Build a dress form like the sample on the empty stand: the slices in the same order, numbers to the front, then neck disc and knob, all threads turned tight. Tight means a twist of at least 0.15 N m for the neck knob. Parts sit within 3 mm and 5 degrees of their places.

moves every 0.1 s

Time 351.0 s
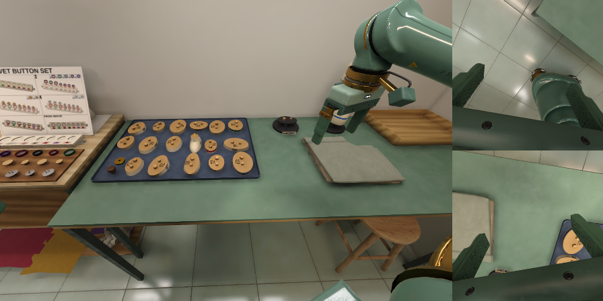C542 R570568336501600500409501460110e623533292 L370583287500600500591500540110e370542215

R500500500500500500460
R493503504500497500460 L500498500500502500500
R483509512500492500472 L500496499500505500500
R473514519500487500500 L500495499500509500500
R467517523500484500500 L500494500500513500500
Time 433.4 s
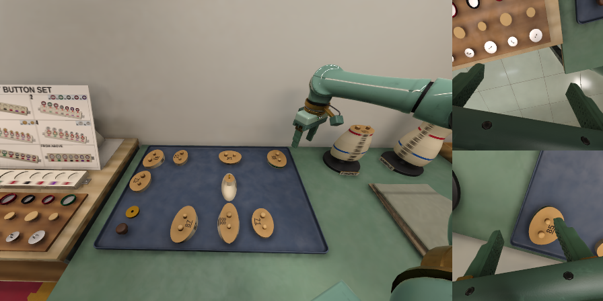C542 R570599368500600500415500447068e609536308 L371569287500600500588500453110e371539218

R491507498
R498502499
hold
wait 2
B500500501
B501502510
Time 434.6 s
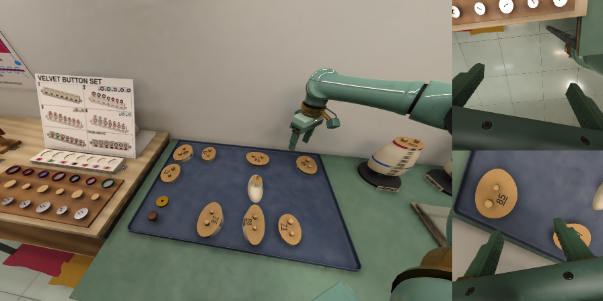C542 R568601368500600500418499443068e609537309 L371569287500600500588500453110e371539218

B507512552
B505509538
R501499499 B503504520
hold
hold
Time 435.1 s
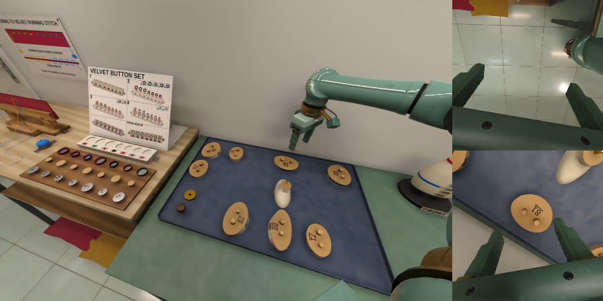C542 R568601368500600500418500443068e609537309 L371569287501600500588500453110e371539219

hold
hold
hold
hold
hold
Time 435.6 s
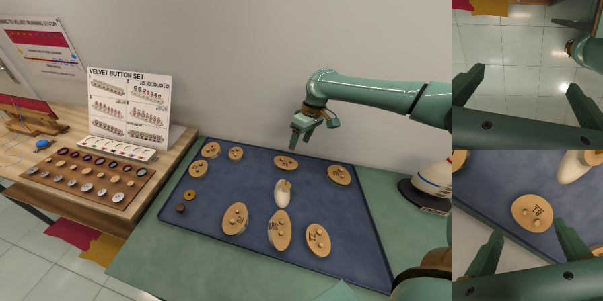C542 R568601368500600500418499443068e608537309 L370569287500600500588500453110e371539218

hold
R485504504500495500500
R469509509500490500500
R456512513500486500500
R451513515501485500500
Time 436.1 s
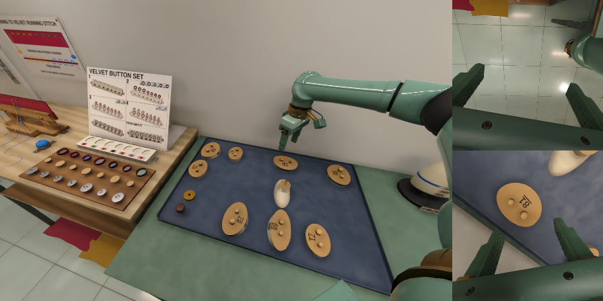C542 R557605371500600499426499433068e600537315 L371569287500600500588500453110e371539218

R449514515501484500500
R449514515501483500500
R449514516501483500500
R449514516501484500500
R449514515501484501500
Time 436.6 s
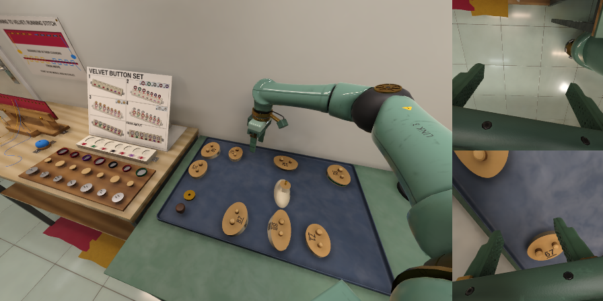C542 R529612380500600499449499414068e575543326 L371569287500600500588500453110e371539218

R451515515501484501500
R463517512502485500500
R477518507502487500500
R490512504
R497504502501498500500
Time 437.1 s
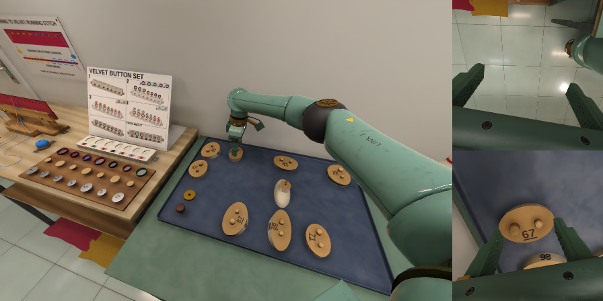C542 R513621385500600499471500404068e554551327 L371569287500600500588500453110e371539218

hold
hold
R501506501500499501500
R501512502
R500513502501499500500
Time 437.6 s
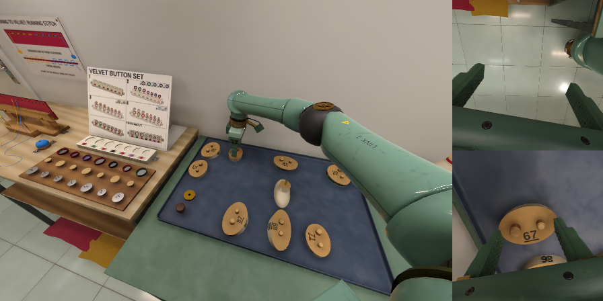C542 R513624385499600500472499404068e552553327 L370569287500600500588500453110e371539218

R499509501
hold
R501501499
hold
hold
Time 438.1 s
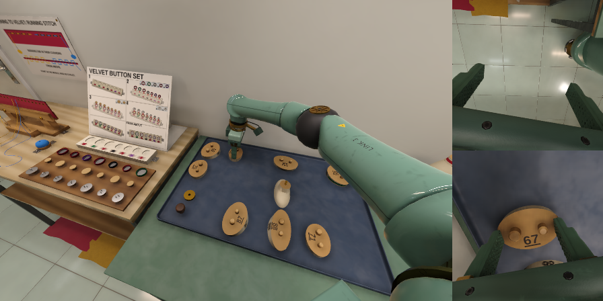C542 R512626386500600501472501404068e552554327 L371569287500600500588500453110e371539218

R500499500500500500460
R500499500500500500460
R500499500500500500460
R500499499500500500490
R500498499500500500490
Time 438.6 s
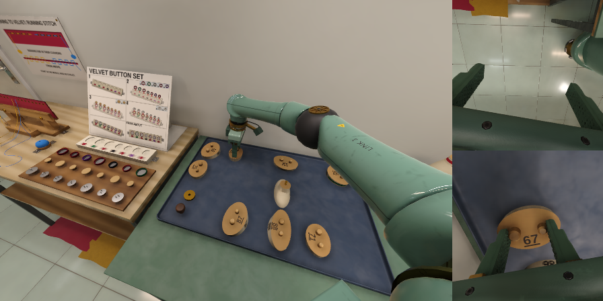C542 R512626386500600501472500404049e551554327 L371569287500600500588500453110e371539218

R501488500500500500490e503490502
R501476500e506483502
R504468498
R509466496500498500500
R522467494499489500500
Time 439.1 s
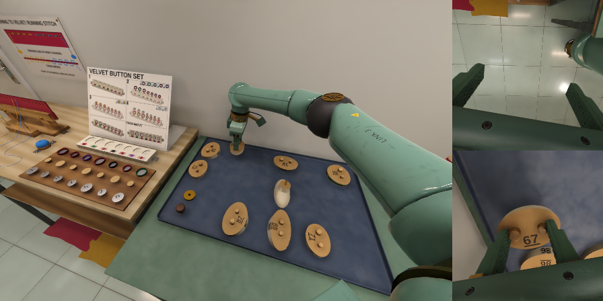C542 R513616385500600501472501404049e557547328 L370569287500600500588500453110e371539218

R534467491499479500500
R540468489500474500500
R541469488500473500500
R541469488499473500500
R541469488499473499500
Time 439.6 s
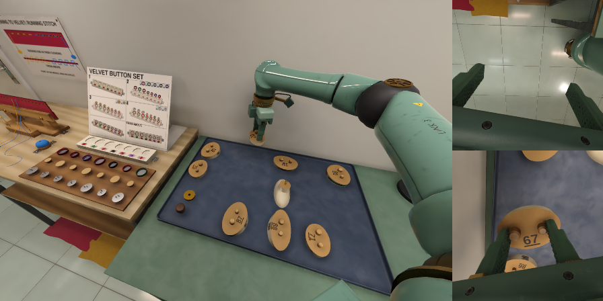C542 R534598380499600501517501401049e581539325 L370569287500600500588500453110e371539218

R541470488499473499500
R541470488499473500500e532489485
R541469489500473500500
R540470489500473500500
R533475491500475499500
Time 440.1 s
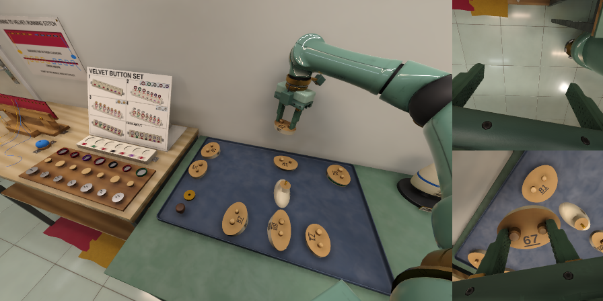C542 R555582374499600500562501422049e598534316 L370569287500600500588500453110e371539218

R525482493500479499500
R513490496499487500500
R505496498
hold
hold
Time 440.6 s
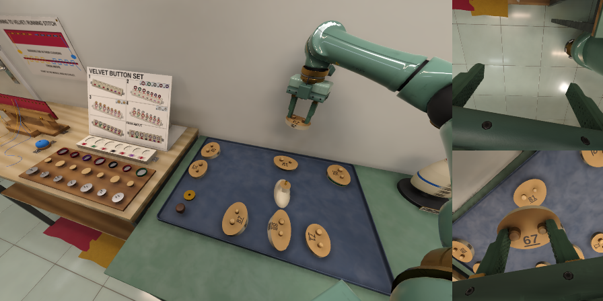C542 R562577372500600499576500436049e602534314 L370569287500600500588500453110e371539218

hold
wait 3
B499498496
B496494484
R501500499 B492487467
B488481451
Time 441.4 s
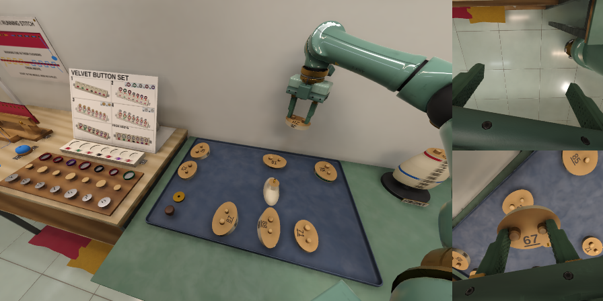C542 R562577372500600500576500435049e599534316 L371569287501600500588499453110e370539216

B485477440
B483476434
B483476435
B485477440
B488480450
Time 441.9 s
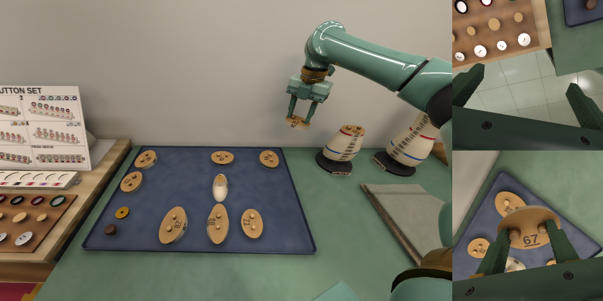C542 R562577372499600500576500435049e598534316 L370569287500600500588500453110e369539216

B491486465
B495493483
hold
hold
hold
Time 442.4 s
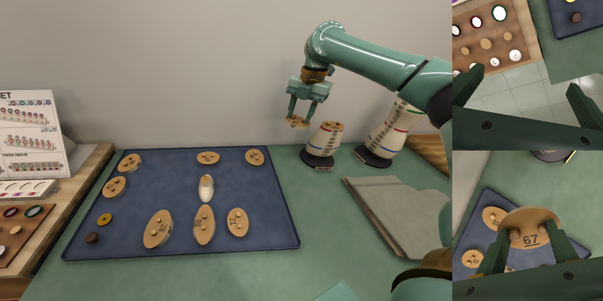C542 R562577372500600499576500436049e602534314 L371569287500600500588500453110e371539218

hold
hold
hold
hold
hold
hold
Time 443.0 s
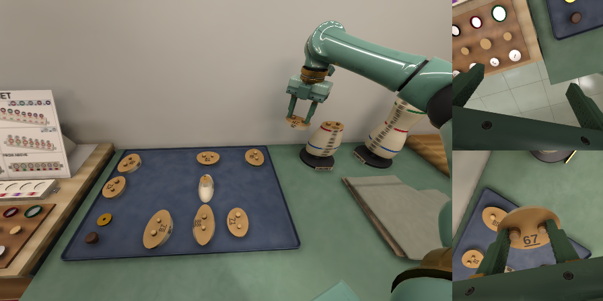C542 R562577372500600499576500435049e602534314 L370569287500600500588500453110e371539218

R511499502500495500500
R521499505500489500500
R530500507501485500500
R533500508501484500500
R535499508501483500500
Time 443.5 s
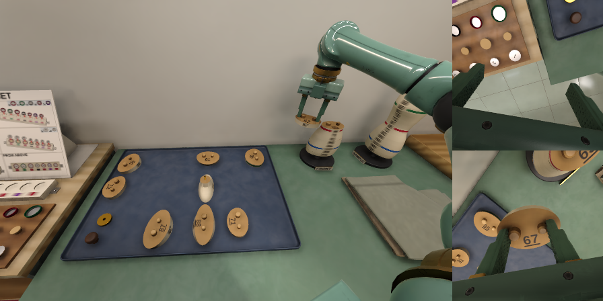C542 R573577375499600500588500452049e605536312 L370569287500600500588500453110e371539218

R535499508501482500500
R535499508501482500500
R535500508501483499500
R534500508501483499500
R533500508501483499500
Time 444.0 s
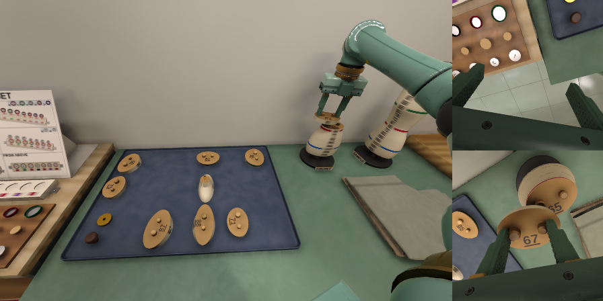C542 R590577379499600500598501480049e606537311 L370569287500600500588500453110e371539218

R528499507501484499500
R521499505501486499500
R511499502500492500500
hold
R500499500
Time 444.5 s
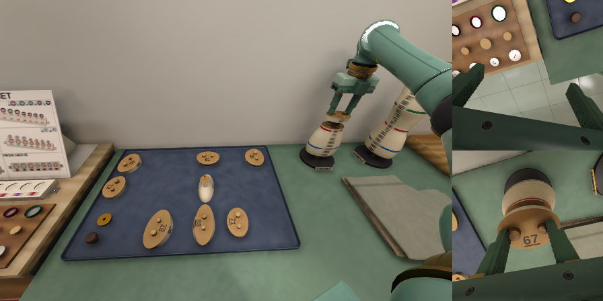C542 R601577382500600500600500502049e605538312 L370569287500600500588500453110e371539218

hold
R500501500500500500504
R500506500501499500500
R500512501501498500500
R500513500
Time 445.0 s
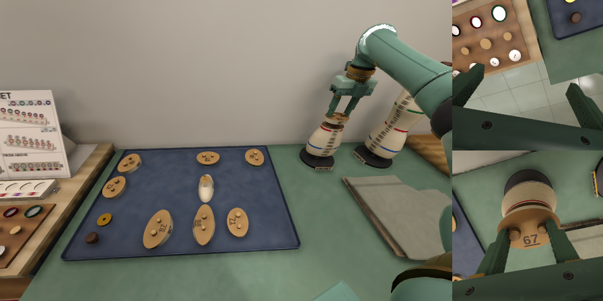C542 R601580382500600500600500504049e605539312 L370569287500600500588500453110e371539218

R499512500
R500509499
R500506499
R500503500
R500501500
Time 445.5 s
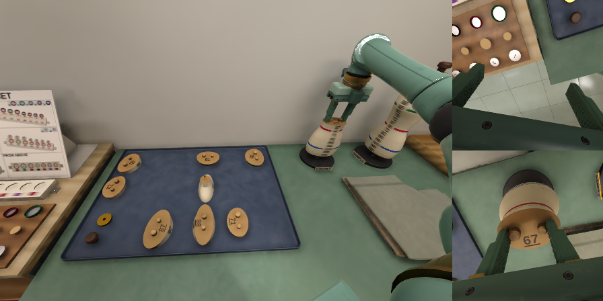C542 R601584383500600500600500504049e606541311 L370569287500600500588500453110e371539219

hold
hold
R500500499500500500519
hold
hold
hold
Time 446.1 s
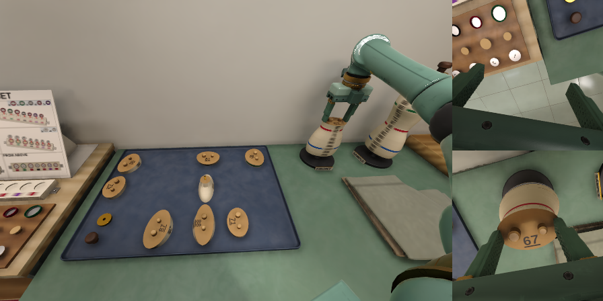C542 R601584382501600500600499504068e606541311 L370569287500600500588500453110e371539218

R500490500
R500474500
R492470493500503500500
R478481482499510500500e511492489
R466496471499516500500e519497483
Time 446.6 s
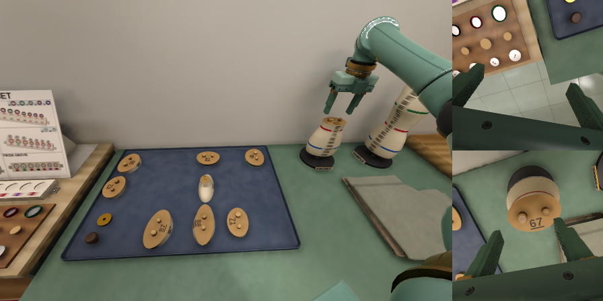C542 R596575379500600501600500498068e608537310 L370569287500600500588500453110e371539218

R457505464499520501500e520499482
R452511460499522501500
R450515459498522501500
R451520459498522500500
R453524460498522500500
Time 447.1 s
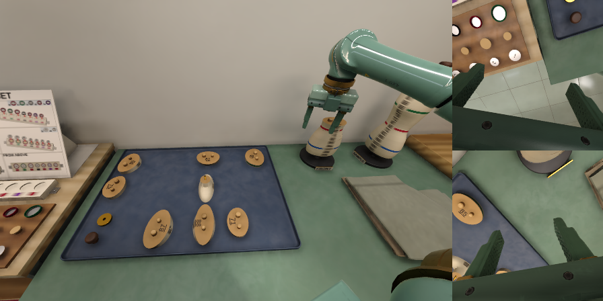C542 R572581359501600501592500460068e615538303 L371569287500600500588500453110e371539218

R454527461499522501500
R454527462499523501500
R454527461498523501500
R453527461498522501500
R453528461499522501500
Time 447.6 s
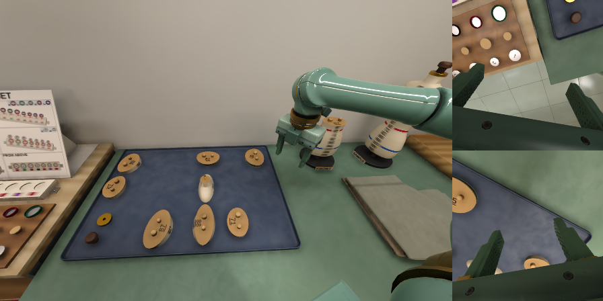C542 R548595340501600500568500426068e611540307 L371569287500600500588500453110e371539218

R453527461499522501500
R454527461499522500500e469502524
R454527461499522500500
R453527461499522501500
R454527461499522501500
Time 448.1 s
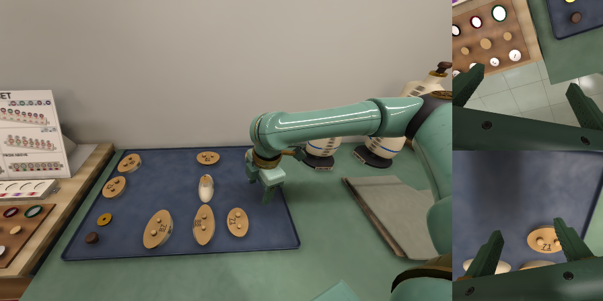C542 R523609320501600500533500405068e594543319 L370569287500600500588500453110e371539218

R461527466499521501500
R472527475500519501500
R484521485500514500500
R494510493
R499502498499502501500
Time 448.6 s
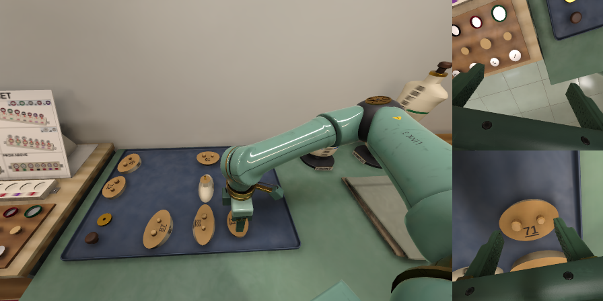C542 R510620309501600500505500400068e578548325 L371569287500600500588500453110e371539218

hold
hold
R500508499
R501515499501499500500
R502514499
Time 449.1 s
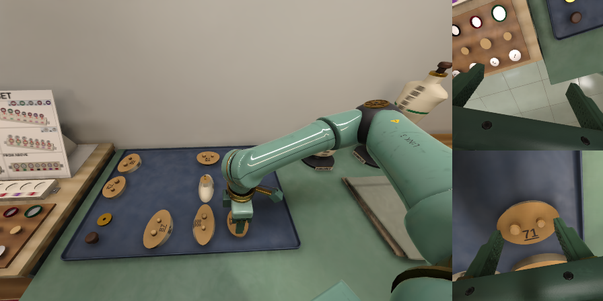C542 R510624309500600500505500400068e578551325 L371569287500600500588500453110e371539218

R501509500
hold
R500501499
hold
hold
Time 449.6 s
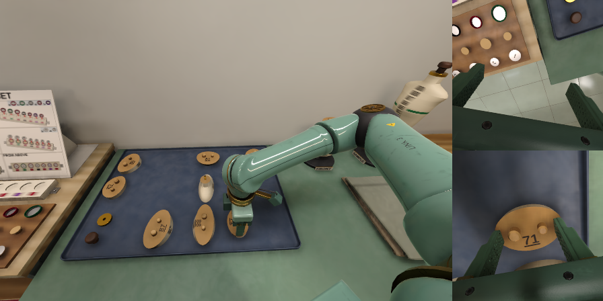C542 R511626309500600500505500400068e578552325 L370569287500600500588500453110e371539218

R500499500500500500460
R500499500500500500460
R500500500500500500460
R500500499500500500490
R501498499500500500490
R501488500500500500490
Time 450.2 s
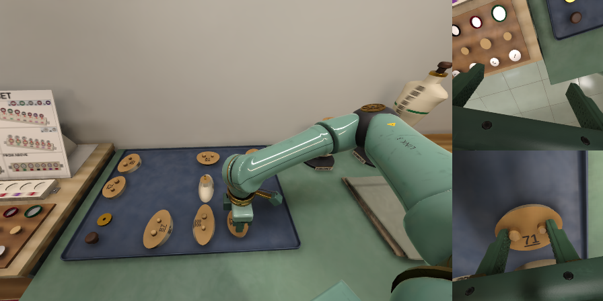C542 R511626309500600500505500400049e578552325 L371569287500600500588500453110e371539218

R501476501
R507467505
R515463511500498500500
R528466522500490500500
R540470532500482500500
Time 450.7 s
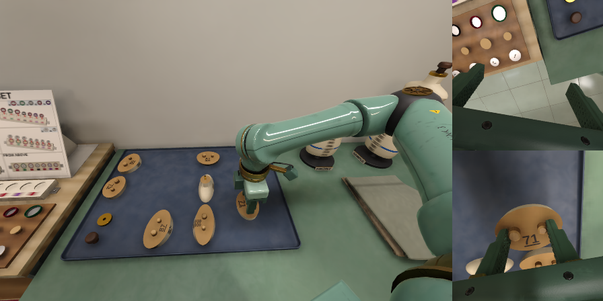C542 R519609316499600500515500401049e588542322 L371569287500600500588500453110e371539218

R547472537500477500500
R548472538500476500500
R547472538501476499500
R547472537501476499500
R548472538501476499500
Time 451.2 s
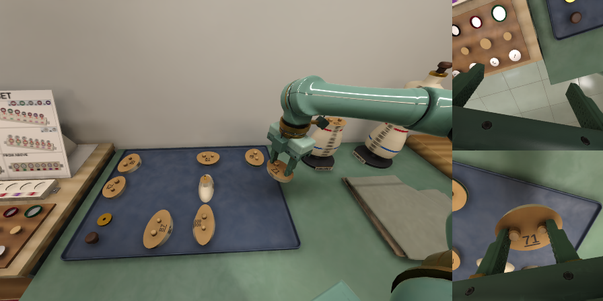C542 R544594336499600500556500417049e609539309 L370569287500600500588500453110e371539218

R548472538500476500500
R548471538501476500500
R547471538501476500500
R548472538501476499500
R548474538501476499500
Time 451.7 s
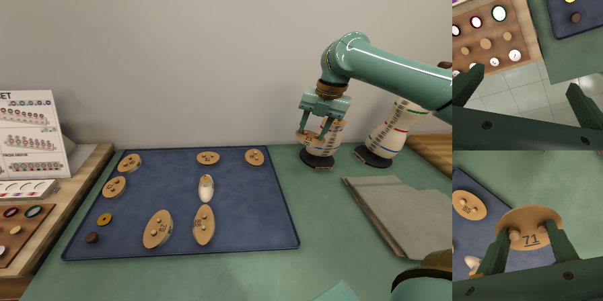C542 R569579356499600499586500449049e615538303 L370569287500600500588500453110e371539218

R549479539501476499500
R550485540501476499500
R551492541502477499500e488497512
R551497541502477499500e483497515
R544499534502478499500e481497517
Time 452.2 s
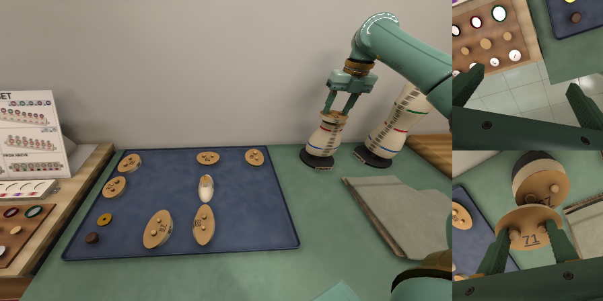C542 R595573377499600499599501489049e609537308 L370569287500600500588500453110e371539218

R533500525502481499500
R518500513502489499500
R506500504
hold
hold
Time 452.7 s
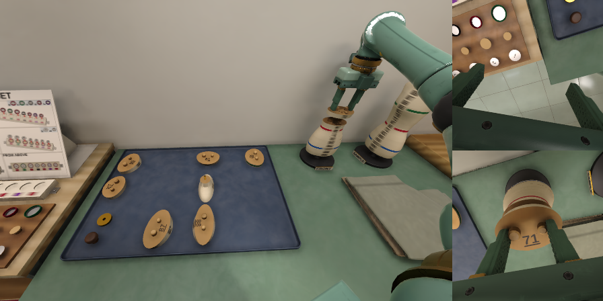C542 R601573382499600500600501503049e604536312 L371569287500600500588500453110e371539218

R500507500499500500504
R499513499
R499514499
R499512499
R500509499
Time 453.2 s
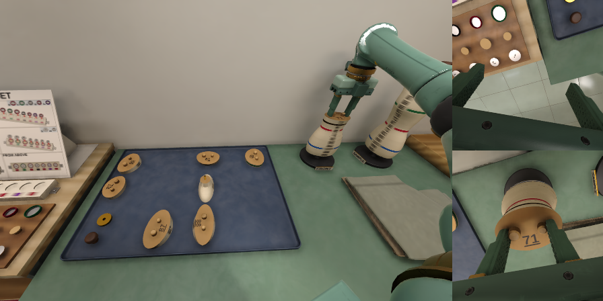C542 R601579382500600499600500503049e605538312 L371569287500600500588500453110e371539218

R500507499
hold
hold
hold
R500501500500500500519
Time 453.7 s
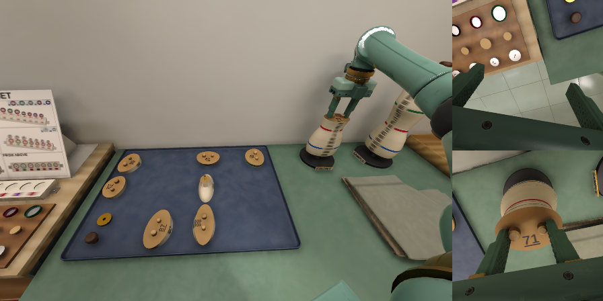C542 R601580382500600499600500503049e606539312 L371569287500600500588500453110e371539218

hold
hold
hold
R501491499
R501474499
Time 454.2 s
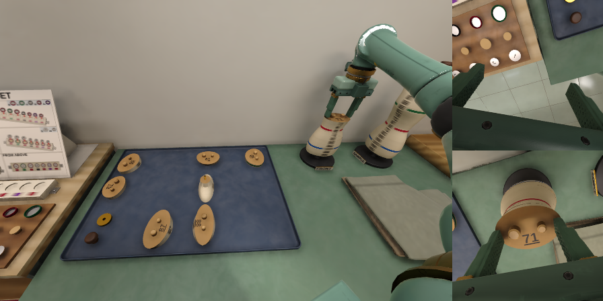C542 R601578382500600499600500503068e605538312 L371569287500600500588500453110e371539218

R491469498500503501500
R475481496500509500500
R461495494500514500500
R452504493500517500500
R447508492499519500500
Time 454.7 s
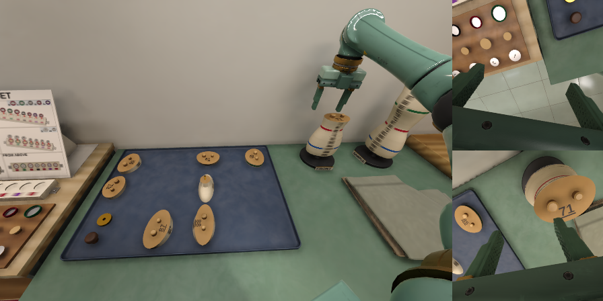C542 R583572380500600500598500481068e604535312 L371569287500600500588500453110e371539218

R445510491499519500500
R447516492499519501500
R451525492499520501500e490503506
R454533493500520501500e488506509
R456535493500519500500e486508509
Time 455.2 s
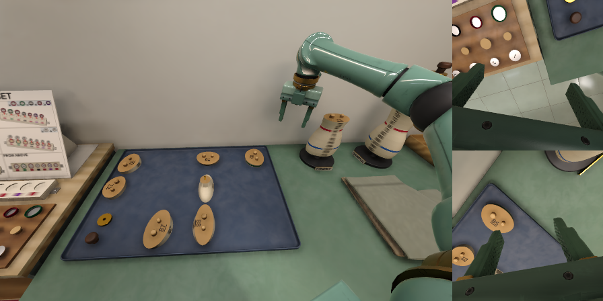C542 R559583376500600500587500451068e598537317 L370569287500600500588500453110e371539219

R456536493499519500500
R456535493500519501500
R461532493500518501500
R469525495500517501500
R480516497500512500500
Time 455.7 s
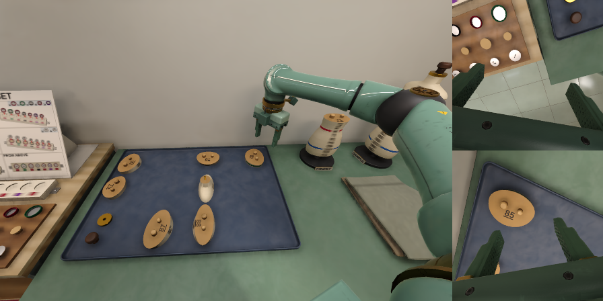C542 R537601373500600500563500423068e589542322 L370569287500600500588500453110e371539218

R492507498
R498501499500501501500
hold
hold
B501501504
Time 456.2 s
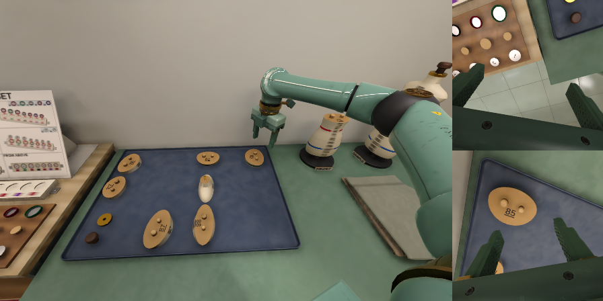C542 R536602373500600500562500421068e587543322 L370569287500600500588500453110e371539218

B503506516
B506512533
B509517548
B511521559
B511523565
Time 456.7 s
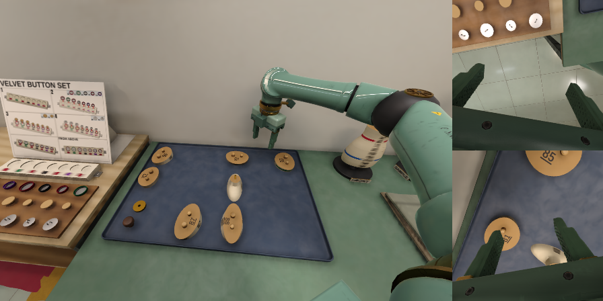C542 R536602373499600500562500421068e587543322 L370569287500600500588500453110e371539218

B511523566
B511522561
B510518551
B507513536
B503507519
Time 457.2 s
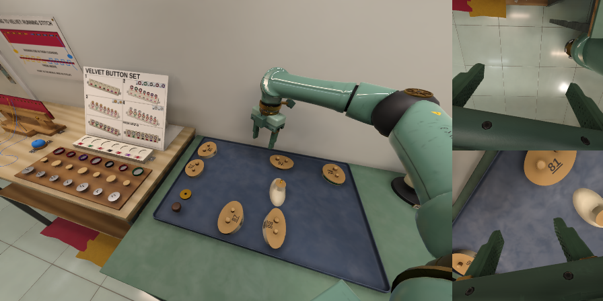C542 R536602373500600500562500421068e589543322 L371570287501600500588500453110e372539219

hold
hold
hold
hold
hold
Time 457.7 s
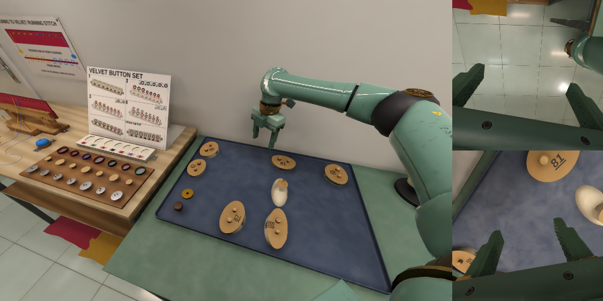C542 R536602373500600500562500421068e587543322 L371569287500600500588500453110e371539218

hold
hold
hold
hold
R486503497500506500500
R470507495500512500500
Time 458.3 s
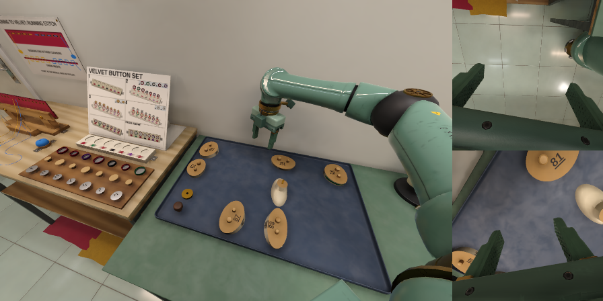C542 R534603372499600500559500419068e586543323 L370569287500600500588500453110e371539219

R459510494500516500500
R454511493500518500500
R452511492500519500500
R452511492500519500500
R452511492500519500500
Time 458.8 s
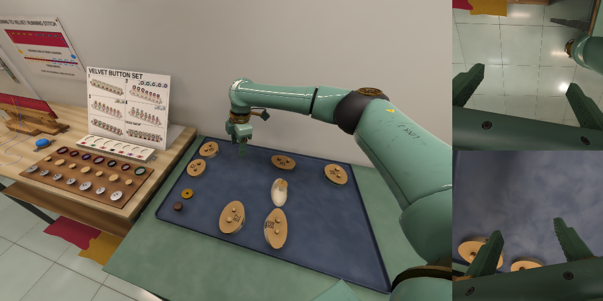C542 R512608369500600500533500406068e568545327 L370569287500600500588500453110e371539218

R452511492500519500500
R452511493500519500500
R452511493500519500500e453502497
R452511492500519500500
R454511493501519500500
